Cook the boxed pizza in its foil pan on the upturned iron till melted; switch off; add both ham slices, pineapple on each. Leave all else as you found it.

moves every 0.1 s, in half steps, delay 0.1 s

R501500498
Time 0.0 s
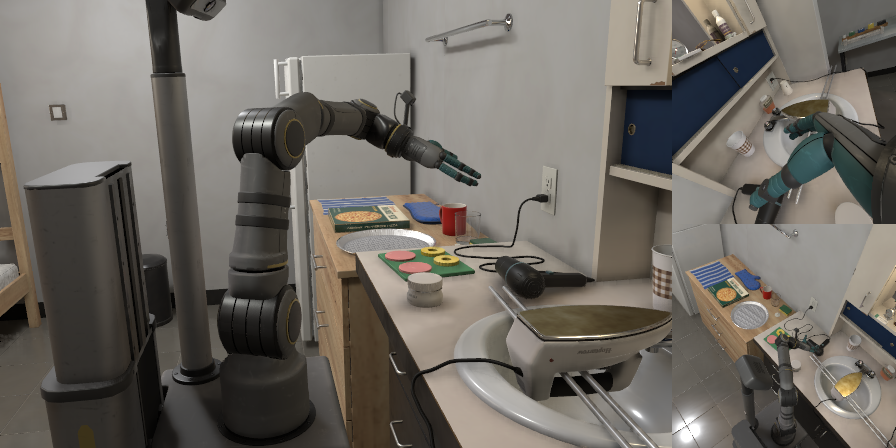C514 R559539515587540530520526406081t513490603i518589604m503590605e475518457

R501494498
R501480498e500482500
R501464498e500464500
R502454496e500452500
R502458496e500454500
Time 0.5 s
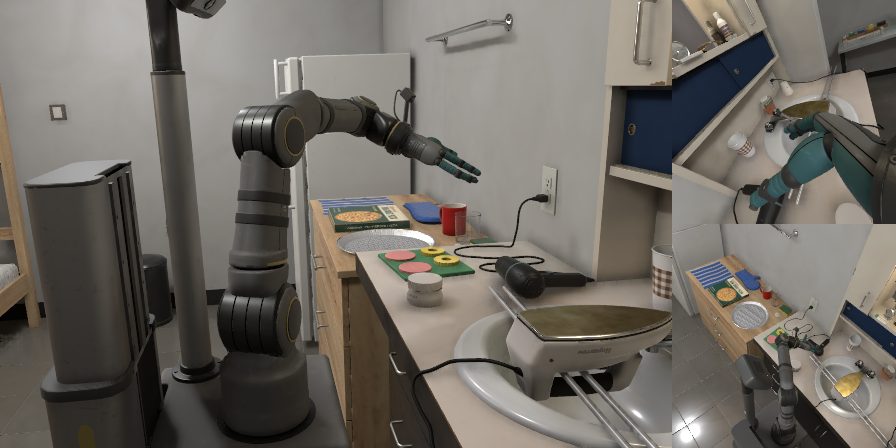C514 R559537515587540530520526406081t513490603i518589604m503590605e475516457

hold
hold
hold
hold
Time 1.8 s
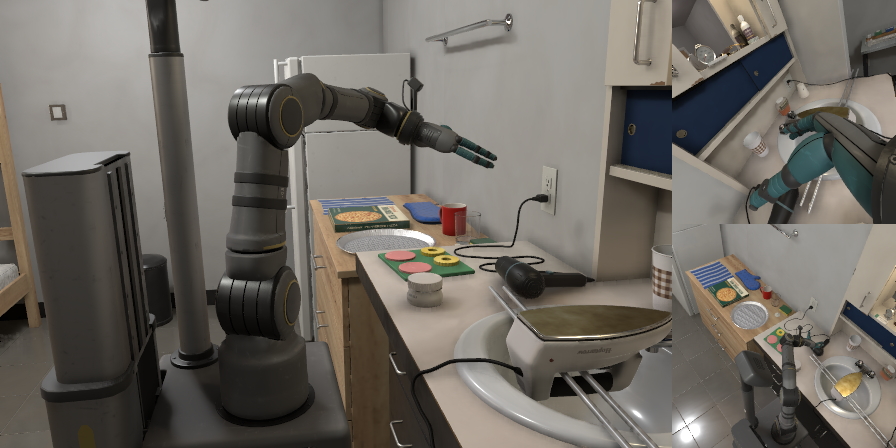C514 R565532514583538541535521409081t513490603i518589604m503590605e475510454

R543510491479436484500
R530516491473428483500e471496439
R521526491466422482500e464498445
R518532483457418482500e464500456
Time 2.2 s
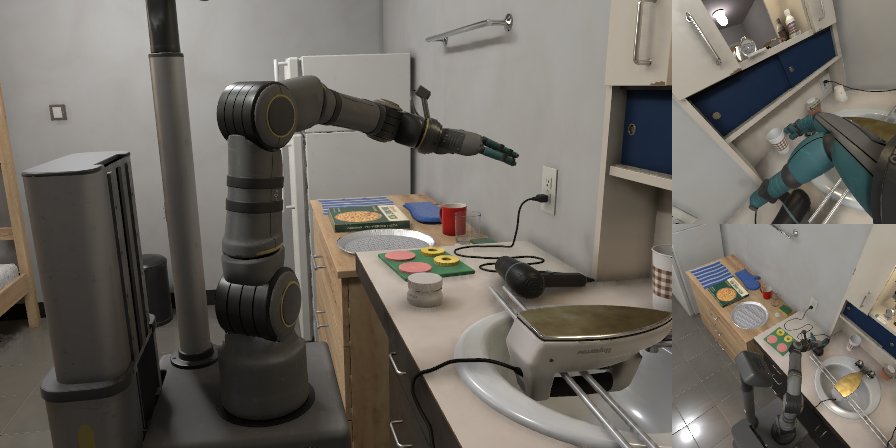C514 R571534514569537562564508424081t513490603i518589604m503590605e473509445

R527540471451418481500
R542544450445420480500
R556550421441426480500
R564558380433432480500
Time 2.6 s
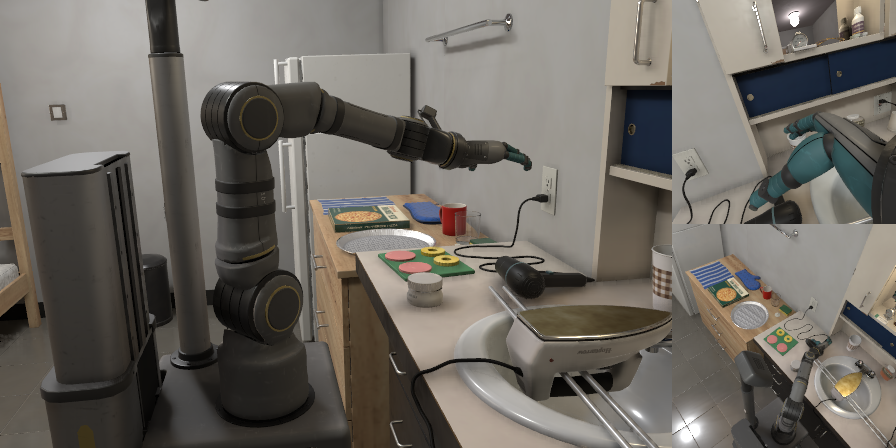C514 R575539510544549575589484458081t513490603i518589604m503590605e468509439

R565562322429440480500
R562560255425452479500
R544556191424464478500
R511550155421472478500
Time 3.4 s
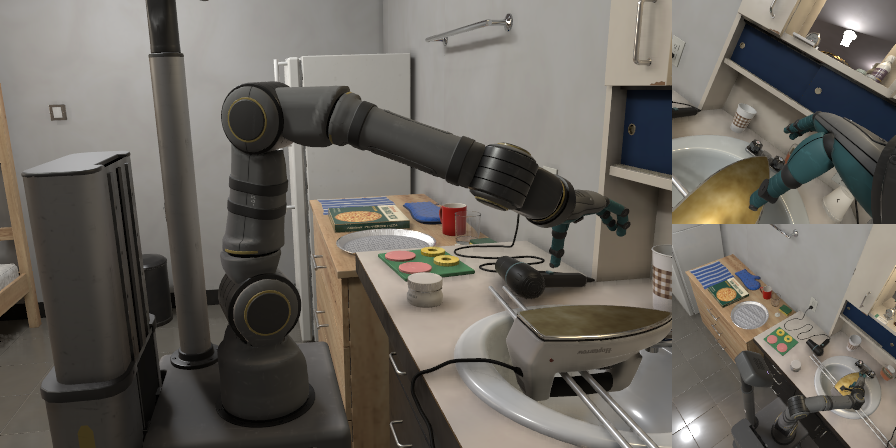C514 R581556431532588536589459522081t513490603i518589604m503590605e475509438

R386514310458488498500
R398508360468490501500
R423504402477492501500
R450502444
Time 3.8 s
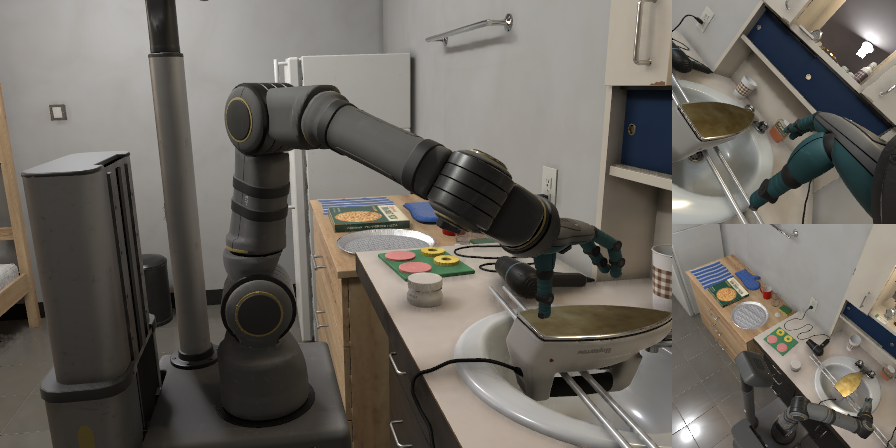C514 R564559401532593518586464536081t513490603i518589604m503590605e477509436

R475500471
hold
hold
hold
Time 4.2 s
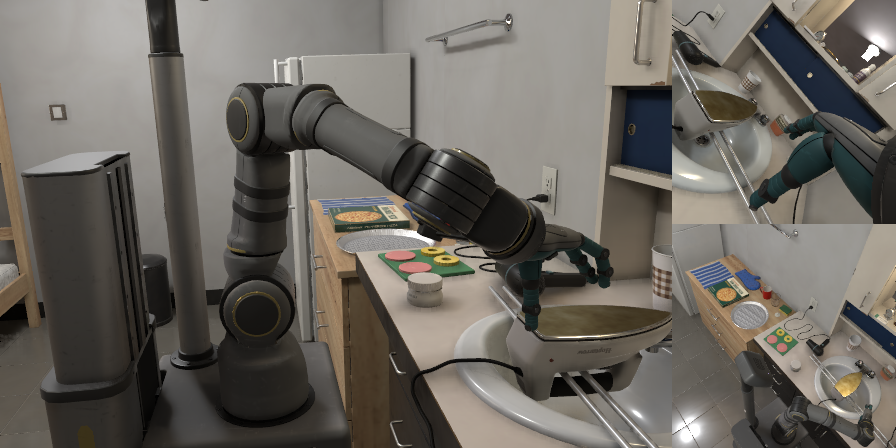C514 R560559395531594515585466539081t513490603i518589604m503590605e477510436

hold
R502500501
hold
R504500502
hold
Re506500506
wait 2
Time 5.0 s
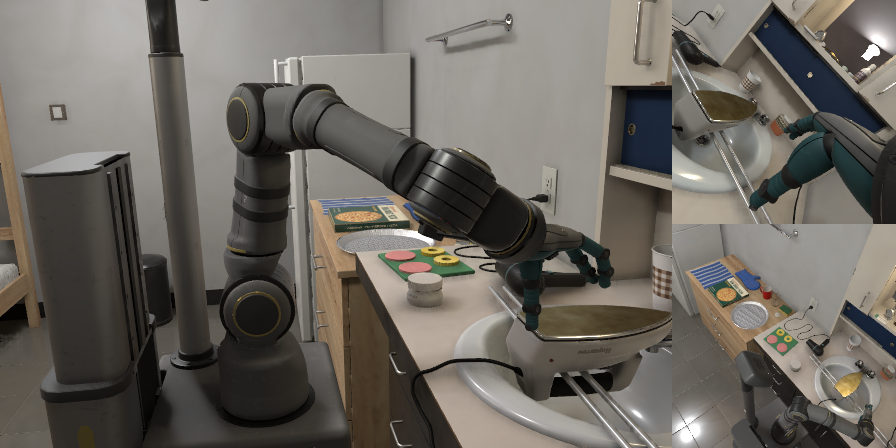C514 R560559395531594515585466539081t513490603i518589604m503590605e477510436

hold
hold
hold
hold
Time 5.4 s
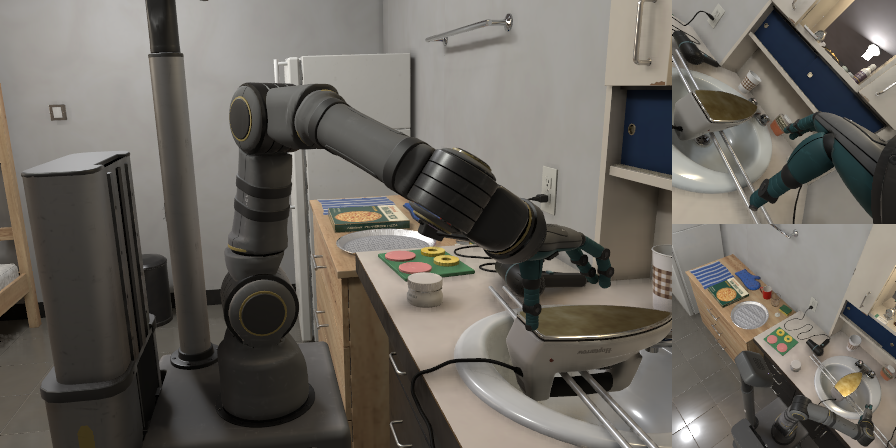C514 R560559395531594515585466539081t513490603i518589604m503590605e478510436

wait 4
B499503500
B497511500
B494521500
R500498504498500499500 B491532500
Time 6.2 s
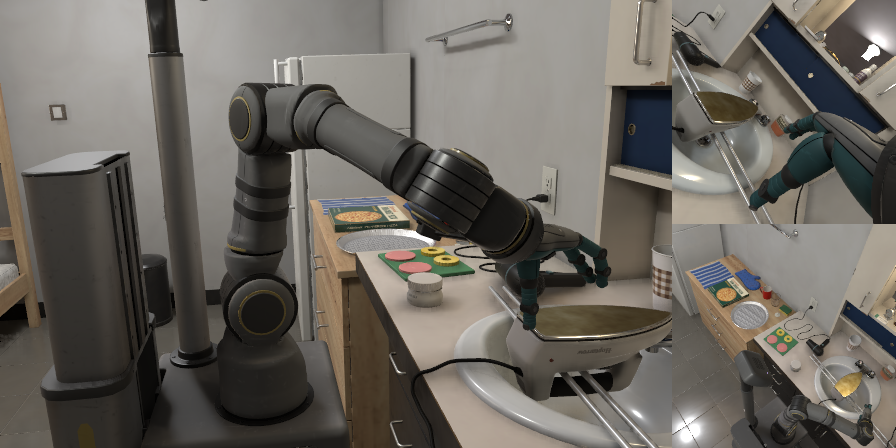C514 R559559397531594515585466539081t513490603i518589604m503590605e477510438

B488541501
B485549501
B483556501
B482562501
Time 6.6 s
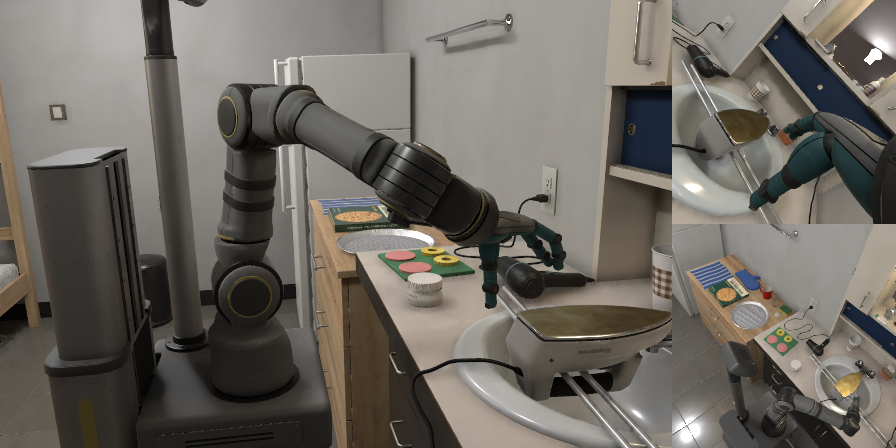C514 R552559414531594514585466539081t513490603i518589604m503590605e470510453

B481567501
B480569501
B479570501
B480569501
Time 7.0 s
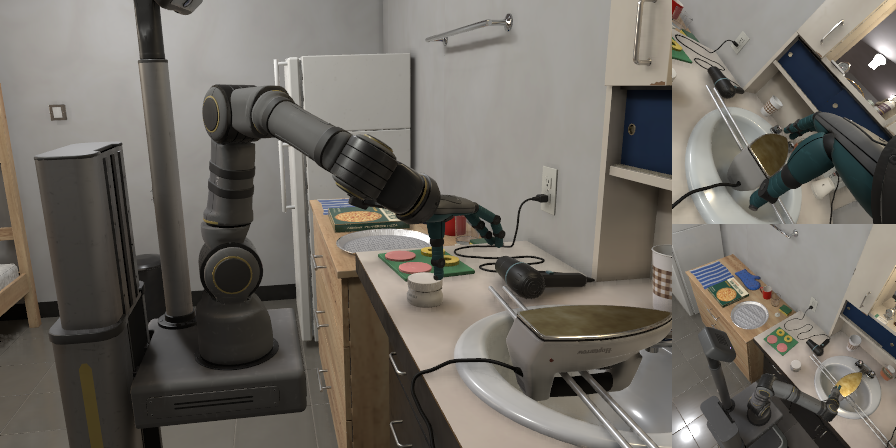C514 R541559441531594514585466540081t513490603i518589604m503590605e460510478

B481567500
B482563500
B483557501
B485550501
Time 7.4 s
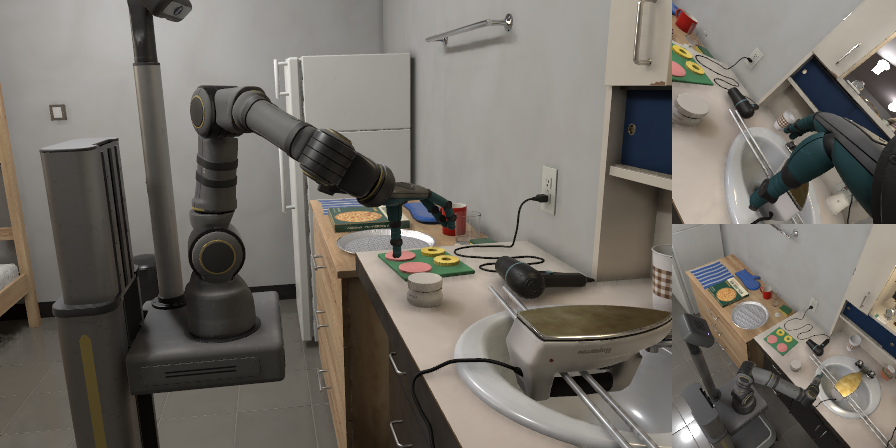C514 R530559467531594514585466540081t513490603i518589604m503590605e448510504

B487542501
B490533500
B493523500
B496513500
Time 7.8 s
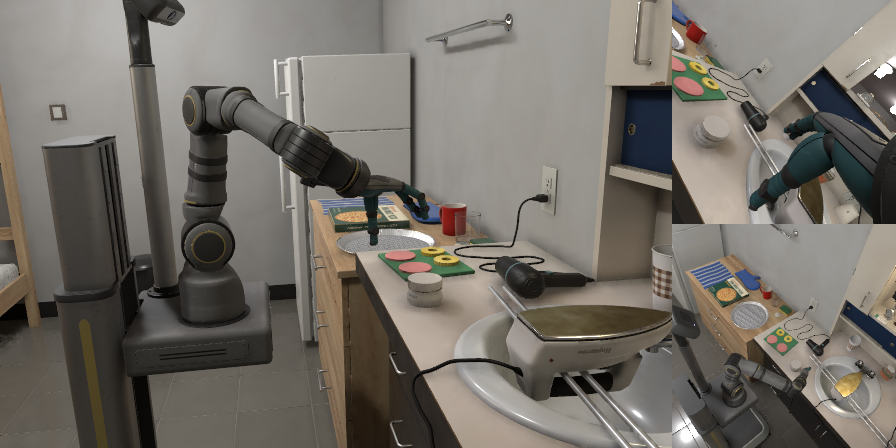C514 R523559483531594514585466540081t513490603i518589604m503590605e441510521

B499506500
B500505500
B500511500
B499518500
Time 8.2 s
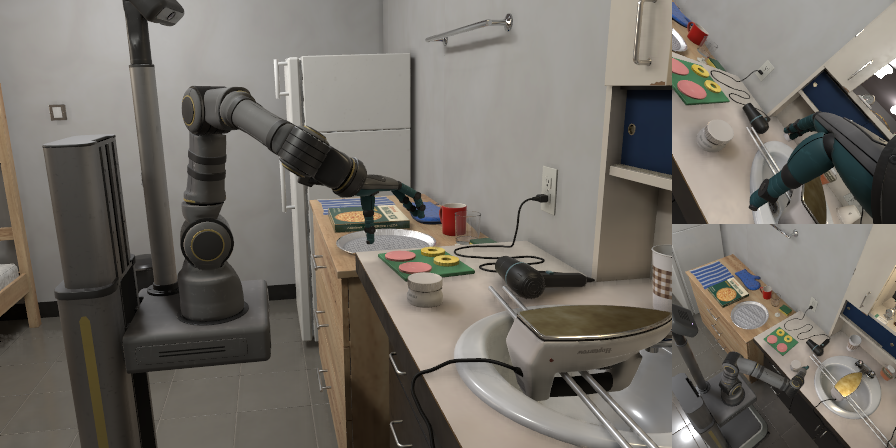C514 R522559485531594515585466540081t513490603i518589604m503590605e439510525

B499525500
B499531500
B500537500
R501500503 B499543500
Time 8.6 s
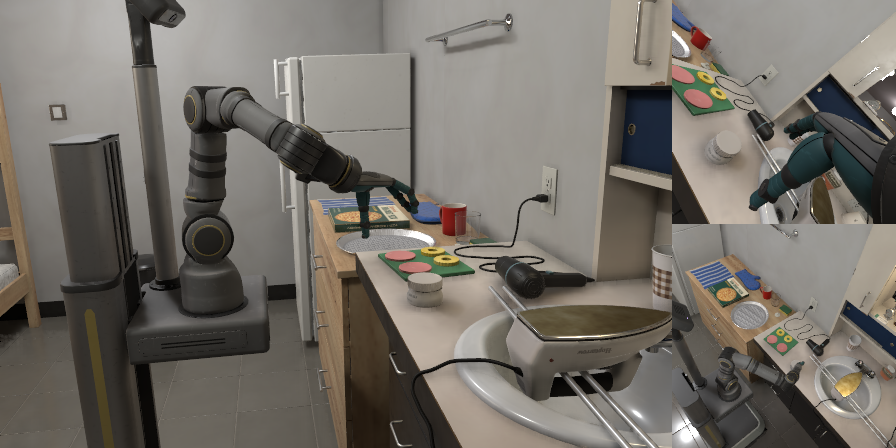C514 R521559496531594515585466540081t513490603i518589604m503590605e438510534

B499548499
B499553499
B499558500
B498562500
